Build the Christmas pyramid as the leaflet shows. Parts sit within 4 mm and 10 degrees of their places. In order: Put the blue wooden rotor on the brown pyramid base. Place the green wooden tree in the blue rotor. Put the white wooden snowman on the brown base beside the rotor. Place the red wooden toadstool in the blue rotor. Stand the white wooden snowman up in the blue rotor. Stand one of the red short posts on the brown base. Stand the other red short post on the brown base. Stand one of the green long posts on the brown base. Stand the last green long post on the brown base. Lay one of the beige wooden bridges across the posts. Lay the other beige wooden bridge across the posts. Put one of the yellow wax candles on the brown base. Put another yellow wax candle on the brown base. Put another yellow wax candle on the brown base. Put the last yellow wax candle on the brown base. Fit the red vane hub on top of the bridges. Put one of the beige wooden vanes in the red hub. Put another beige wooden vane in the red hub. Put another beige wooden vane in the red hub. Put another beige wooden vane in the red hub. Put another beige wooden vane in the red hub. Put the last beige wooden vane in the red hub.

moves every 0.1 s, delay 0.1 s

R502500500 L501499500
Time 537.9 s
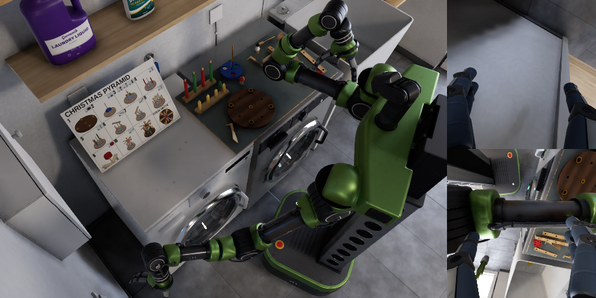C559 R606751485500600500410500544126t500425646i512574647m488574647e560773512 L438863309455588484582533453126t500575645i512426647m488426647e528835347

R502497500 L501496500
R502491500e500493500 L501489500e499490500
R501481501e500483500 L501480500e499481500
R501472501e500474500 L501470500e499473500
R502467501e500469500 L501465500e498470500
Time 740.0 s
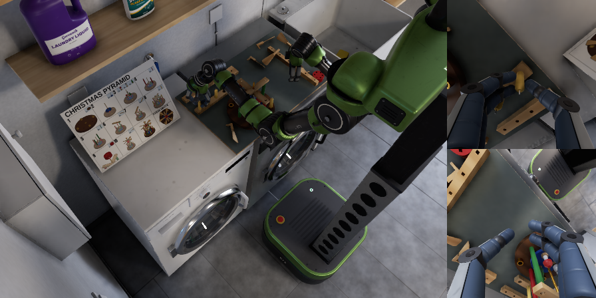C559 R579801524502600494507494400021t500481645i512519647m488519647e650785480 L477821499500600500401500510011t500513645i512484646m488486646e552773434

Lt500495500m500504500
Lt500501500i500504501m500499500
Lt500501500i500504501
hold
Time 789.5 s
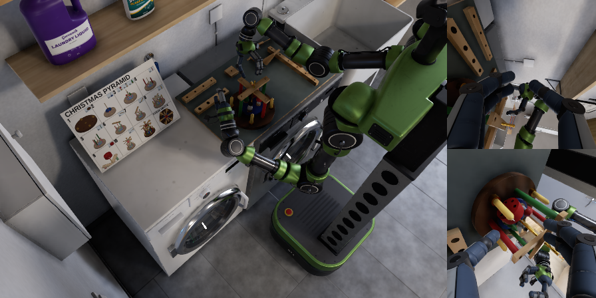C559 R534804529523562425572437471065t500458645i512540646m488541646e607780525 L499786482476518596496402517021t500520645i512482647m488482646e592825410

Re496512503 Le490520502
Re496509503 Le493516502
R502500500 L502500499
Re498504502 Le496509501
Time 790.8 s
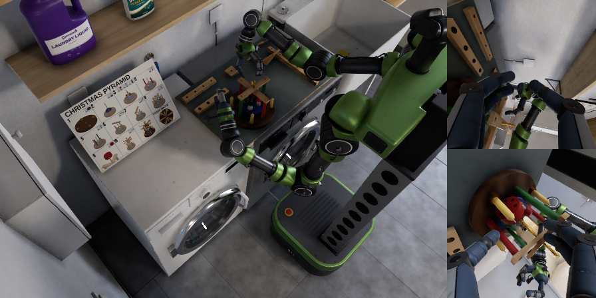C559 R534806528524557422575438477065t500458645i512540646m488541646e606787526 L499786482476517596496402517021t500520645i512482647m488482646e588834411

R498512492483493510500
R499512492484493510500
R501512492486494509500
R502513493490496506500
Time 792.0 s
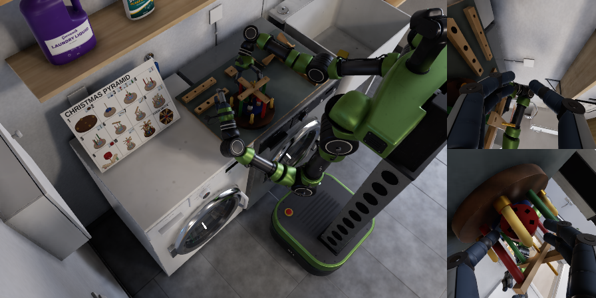C559 R535819521526539412584446502065t500458645i512540646m488541646e609792526 L499786482476517596496402517021t500520645i512482647m488482646e588834411

hold
R502502499
hold
hold
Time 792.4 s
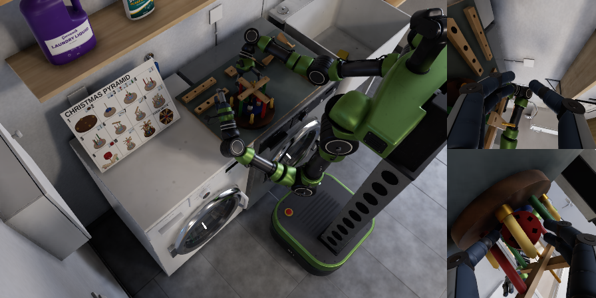C559 R536821520526539412584446502065t500458645i512540646m488541646e610794525 L499786482476517596496402517021t500520645i512482647m488482646e588834411

hold
Rt500504500i500496500m500496500
Rt500512500i500488500m500488500
Rt500512500
Rt500504500i500498500m500497500
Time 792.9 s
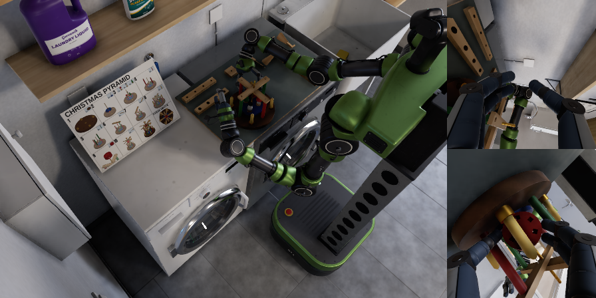C559 R536821520526539412584446502053t500464645i512535646m488535646e610794525 L499786482476517596496402517021t500520645i512482647m488482646e588834411

Rt500502499i500499500m500499500
Rt500508498i500495499m500496499
Rt500512497i500490498m500491498
hold
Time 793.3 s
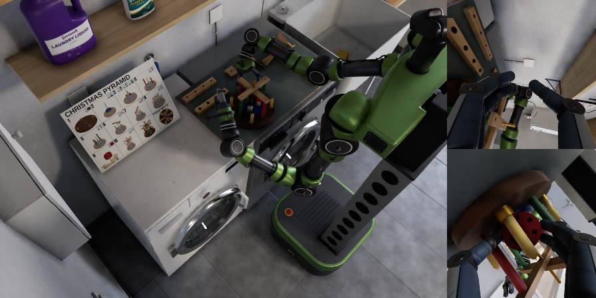C559 R536821520526539412584446502051t500467645i512534646m488534646e610794525 L499786482476517596496402517021t500520645i512482647m488482646e588834411

Rt500512497i500488498m500489498
Rt500512498
hold
hold
R501494500
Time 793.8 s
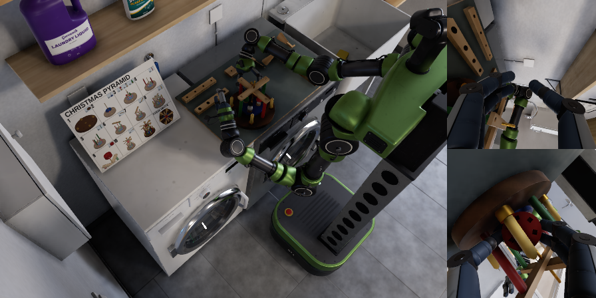C559 R536821520526539412584446502049t500467645i512533646m488533646e610794525 L499786482476517596496402517021t500520645i512482647m488482646e588834411

R501489500
R501484500
R500482500
R500480500
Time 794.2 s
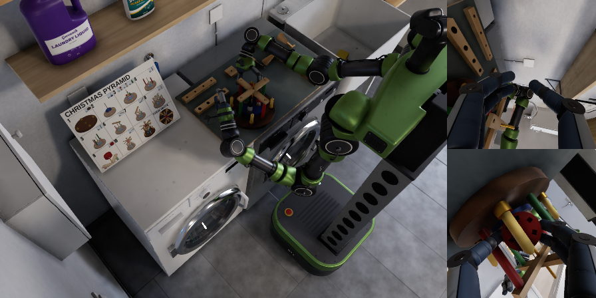C559 R536819521526539412584446502049t500467645i512533646m488533646e610794526 L499786482476517596496402517021t500520645i512482647m488482646e588834411

R501479501
R502476503
R502473506
R503470508
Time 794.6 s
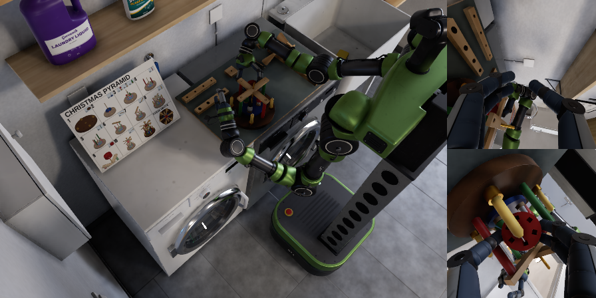C559 R535812521526539412584446501049t500467645i512533646m488533646e609792526 L499786482476517596496402517021t500520645i512482647m488482646e588834411

R503468509
R503467509
R504467509
R504467509
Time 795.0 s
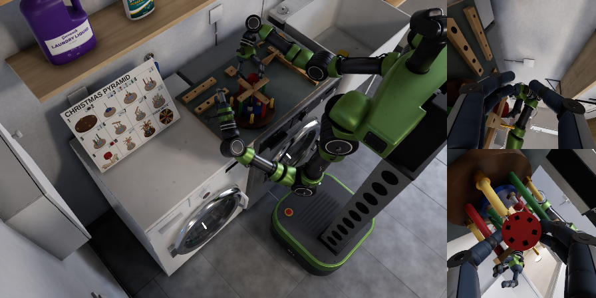C559 R536804523526539412584446501049t500467645i512533646m488533646e608789528 L499786482476517596496402517021t500520645i512482647m488482646e588834411

R504467508
R503470508
R503474507
R502482505
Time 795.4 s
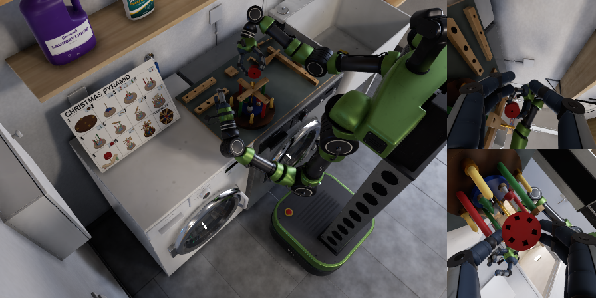C559 R536794526526539412584446501049t500467645i512533646m488533646e607785530 L499786482476517596496402517021t500520645i512482647m488482646e588834411

hold
hold
hold
hold
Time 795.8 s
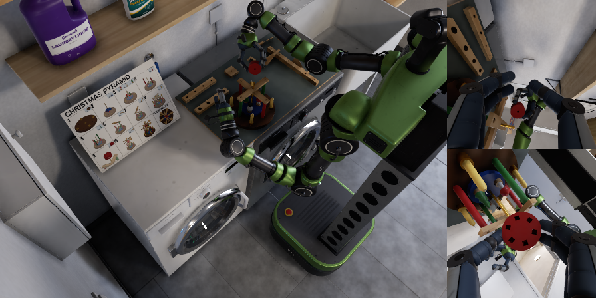C559 R537790527526539412584446501049t500467645i512533646m488533646e606783532 L499786482476517596496402517021t500520645i512482647m488482646e588834411

hold
R501493499499501500500
R500488499499503498500
R495485497497510492500
R490486495495517486500
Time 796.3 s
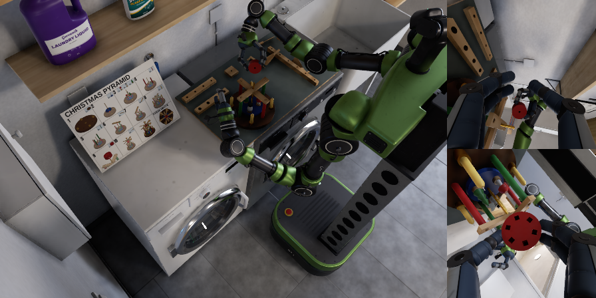C559 R536788527525538411584446501049t500467645i512533646m488533646e606783532 L499786482476517596496402517021t500520645i512482647m488482646e588834411

R482487492492526479500
R476486489490533475500
R472485488488539473500
R470484488486542473500
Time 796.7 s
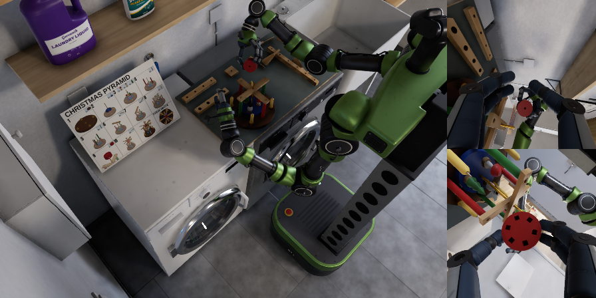C559 R530784525508527404568428485049t500467645i512533646m488533646e607784531 L499786482476517596496402517021t500520645i512482647m488482646e588834411

R471484488484543474500
R473483488483543475500
R475484488482544476500
R477484489481544476500
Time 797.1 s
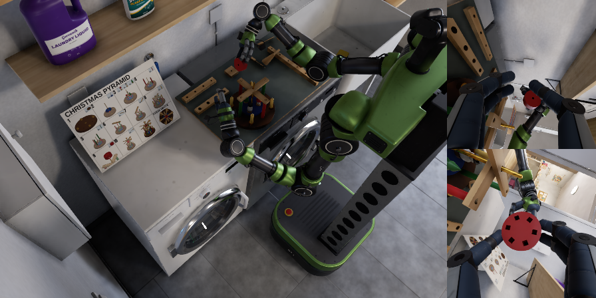C559 R520779521470516406536410474049t500467645i512533646m488533646e609790528 L499786482476517596496402517021t500520645i512482647m488482646e588834411

R480485489480545478500
R482485490479545479500
R485486489479545481500
R487487490478545482500
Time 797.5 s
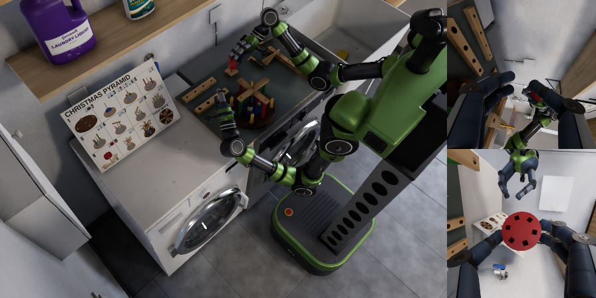C559 R513774518433511427502401484049t500467645i512533646m488533646e612799522 L499786482476517596496402517021t500520645i512482647m488482646e588834411

R491488489477545483500
R493488489476546485500
R496489489475546487500
R499490489474546488500
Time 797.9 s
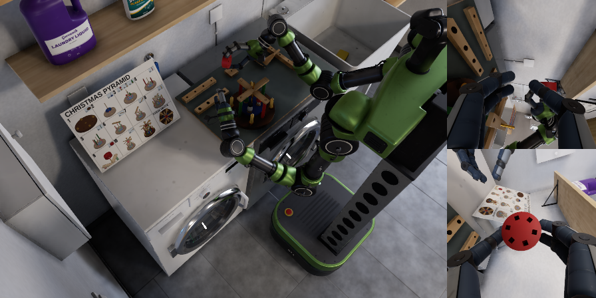C559 R508771515408513463482402511049t500467645i512533646m488533646e614805514 L499786482476517596496402517021t500520645i512482647m488482646e588834411

R502492489473545490500
R506493489473545491500
R509494488472545493500
R513495488471545494500
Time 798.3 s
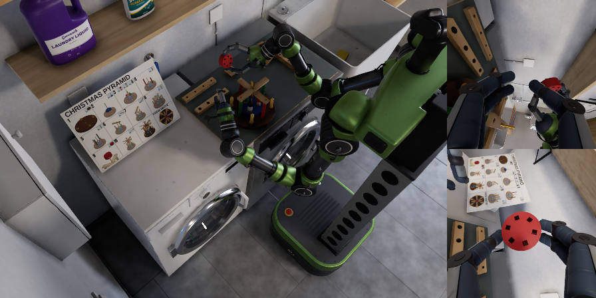C559 R508769513402520505485412545049t500467645i512533646m488533646e614808504 L499786482476517596496402517021t500520645i512482647m488482646e588834411

R517497487469544496500
R521499487468543498500
R525501486467542500500
R528504486466541501500
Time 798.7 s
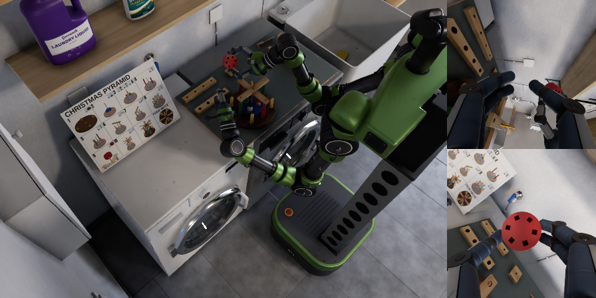C559 R514768510417534544513435575049t500467645i512533646m488533646e612808493 L499786482476517596496402517021t500520645i512482647m488482646e588834411

R533506485464540502500
R536508484463539504500
R539510484462537505500
R541512484461535506500
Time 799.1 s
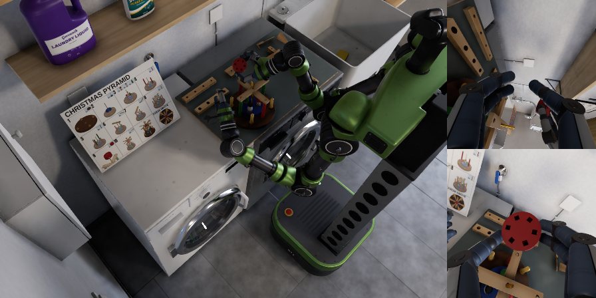C559 R524771506437552558547466581049t500467645i512533646m488533646e613809487 L499786482476517596496402517021t500520645i512482647m488482646e588834411

R538512485462532506500
R533512487465528506500
R523512491472521505500
R514513494481515504500
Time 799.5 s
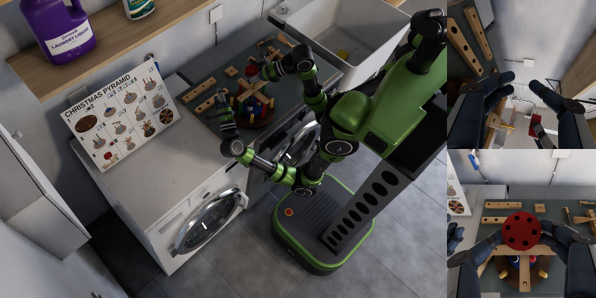C559 R535775502451570552572498570049t500467645i512533646m488533646e616812485 L499786482476517596496402517021t500520645i512482647m488482646e588834411

R507515498489509502500
R504517499
R503513499
hold
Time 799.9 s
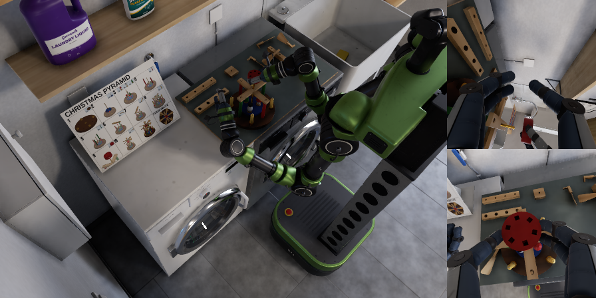C559 R536780501454574549577506564049t500467645i512533646m488533646e618814485 L499786482476517596496402517021t500520645i512482647m488482646e588834411

hold
hold
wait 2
R502502501
R502504501
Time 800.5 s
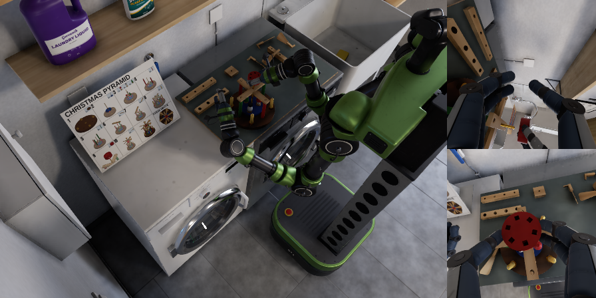C559 R536781501454574549577506563049t500467645i512533646m488533646e620815485 L499786482476517596496402517021t500520645i512482647m488482646e588834411

R502506501
R502507500
R502507500
R502507500
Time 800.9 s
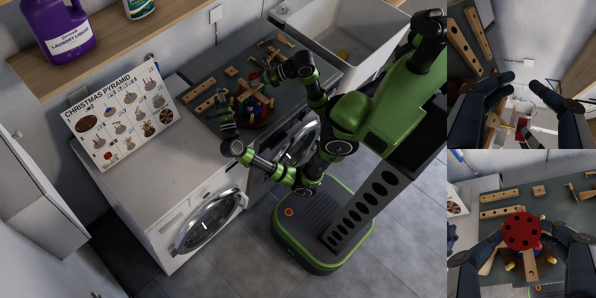C559 R537783501454574549577506563049t500467645i512533646m488533646e621816485 L499786482476517596496402517021t500520645i512482647m488482646e588834411

R502507500
R501507500
R501507500
R501508500
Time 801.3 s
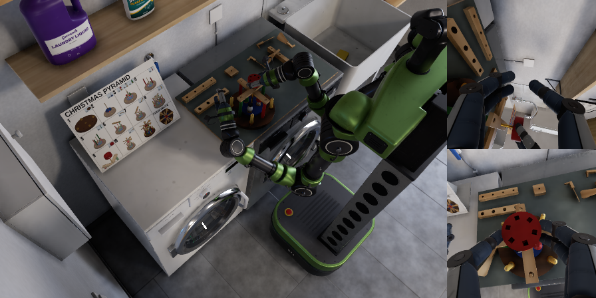C559 R537786501454574549577506563049t500467645i512533646m488533646e623817485 L499786482476517596496402517021t500520645i512482647m488482646e588834411

R502508500
R502508500
R502507500
R501506500
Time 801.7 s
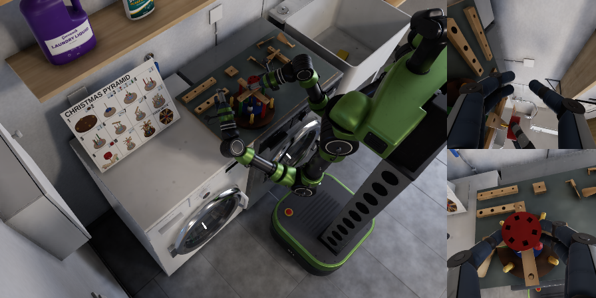C559 R537789501454574549577506563049t500467645i512533646m488533646e625819485 L499786482476517596496402517021t500520645i512482647m488482646e588834411

hold
hold
R502501499
hold
R502501500
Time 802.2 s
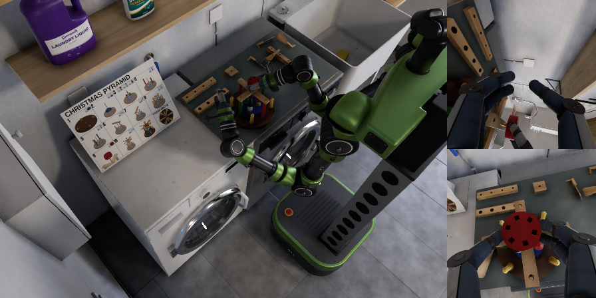C559 R537789501454574549577506564049t500467645i512533646m488533646e626819485 L499786482476517596496402517021t500520645i512482647m488482646e588834411

hold
R501499500
hold
hold
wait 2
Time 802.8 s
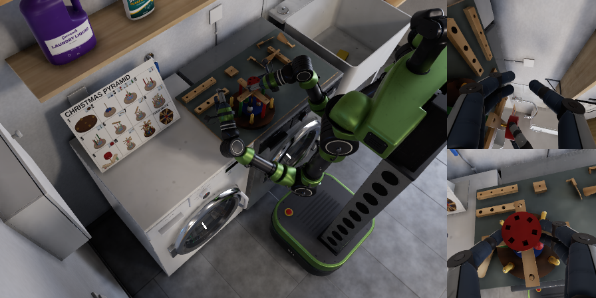C559 R537789501454574549577506564049t500467645i512533646m488533646e626819485 L499786482476517596496402517021t500520645i512482647m488482646e588834411

hold
R502499500t500509499i500491498m500492499 L496496494
Rt500503500i500497500m500497500 L489493488
Rt500499500i500501500m500501500 L479489480
R502499500t500498500i500502500m500502500 L474487475
Rt500497500i500504500m500504500 L474487475
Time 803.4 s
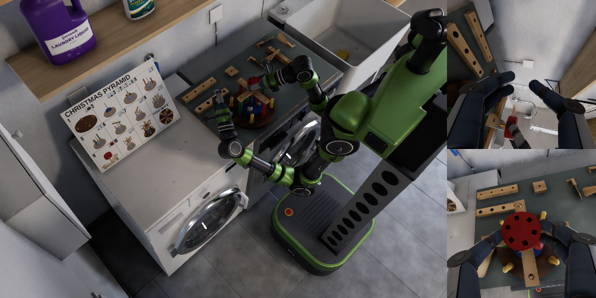C559 R537789501454574549577506564051t500466645i512534646m488534646e626819485 L496785479477517596496402517021t500520645i512482647m488482646e585833411

R502498499t500496500i500504500m500504500 L479489479
R505493496t500492500i500507500m500507500 L487493486
R509487492
R513481488
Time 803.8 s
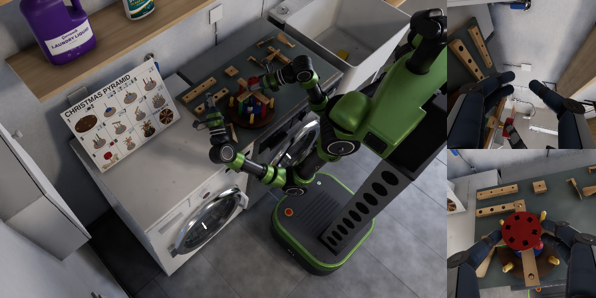C559 R537788500454574549577506564063t500460645i512539646m488539646e625819485 L489782472477517596496402517021t500520645i512482647m488482646e577832411

R515477486 L501498499
R512475491502500501500
R506473498504499502500m500501500
R498468512508499504500
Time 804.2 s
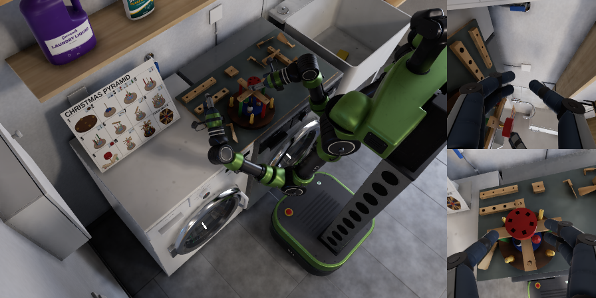C559 R540783497454574549577506564068t500457645i512542646m488542646e623817483 L488781472477517596496402517021t500520645i512482647m488482646e577832411

R490462524511499506500
R483457537515498508500
R478454545518497510500
R477457547519497512500
